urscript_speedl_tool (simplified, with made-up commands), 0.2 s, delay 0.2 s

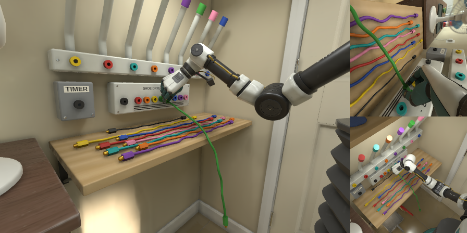R -35 80 744, -38 69 61, -65 26 -71, 2, tips 17 36 123, 16 60 125, 7 46 62, -10 43 56, -22 41 51. Base. Camera 979, 1 20 98, 100 -3 0

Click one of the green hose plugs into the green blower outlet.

speedl(in_tool([0.004, -0.005, -0.009, 0.00, 0.00, 0.00]), a=5)
rq_move(255)
set_thumb([0.000, 0.000, 0.000])
set_index([0.000, 0.000, 0.000])
set_middle([0.000, 0.000, 0.000])
set_ring([0.000, 0.000, 0.000])
set_little([0.000, 0.000, 0.000])
set_base([0.000, 0.000, 0.00])
